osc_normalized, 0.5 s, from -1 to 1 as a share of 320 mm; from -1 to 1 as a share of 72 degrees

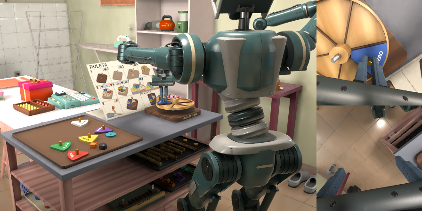R 330 -254 249, 0 0 -100, 0 100 0, 110. L 525 157 81, -2 -2 -100, 46 89 -3, 10. Base. Camera -1065 612 530, 93 -25 -28, -26 -97 -1

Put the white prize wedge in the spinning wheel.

[0.000, 0.000, 0.000, 0.000, 0.000, 0.000, -1.00, -0.001, 0.000, 0.003, 0.000, 0.000, 0.000, 0.50, 0.000, 0.000, 0.000]
